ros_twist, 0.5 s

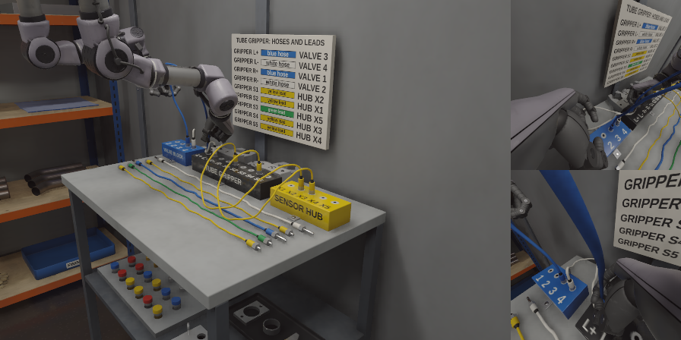R 432 -62 974, -31 51 -81, 93 35 -13, 0, tips 12 43 107, 21 45 108, 5 45 63, -12 43 55, -28 40 51. L 416 162 1087, -33 -53 -78, -92 36 14, 14, tips 16 -26 108, 23 -67 110, 5 -44 75, -11 -40 66, -27 -38 60. Base. Camera -273 -1145 1309, 61 72 -32, 76 -65 1

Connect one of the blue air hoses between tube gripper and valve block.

right_twist: {linear: {x: 0.000, y: 0.000, z: 0.000}, angular: {x: 0.00, y: 0.00, z: 0.00}}
right_gripper: {position: 0.018}
right_thumb: {thumb_x: -0.007, thumb_y: -0.070, thumb_z: 0.021}
right_index: {index_x: 0.007, index_y: 0.076, index_z: 0.025}
right_middle: {middle_x: 0.000, middle_y: -0.002, middle_z: 0.019}
right_ring: {ring_x: 0.000, ring_y: -0.003, ring_z: 0.016}
right_little: {little_x: 0.000, little_y: -0.003, little_z: 0.015}
left_twist: {linear: {x: 0.000, y: 0.000, z: 0.000}, angular: {x: 0.00, y: 0.00, z: 0.00}}
left_gripper: {position: 0.014}
left_thumb: {thumb_x: 0.000, thumb_y: 0.000, thumb_z: 0.000}
left_index: {index_x: 0.000, index_y: 0.000, index_z: 0.000}
left_middle: {middle_x: 0.000, middle_y: 0.000, middle_z: 0.000}
left_ring: {ring_x: 0.000, ring_y: 0.000, ring_z: 0.000}
left_little: {little_x: 0.000, little_y: 0.000, little_z: 0.000}
cmd_vel: {linear: {x: 0.000, y: 0.000}, angular: {z: 0.000}}
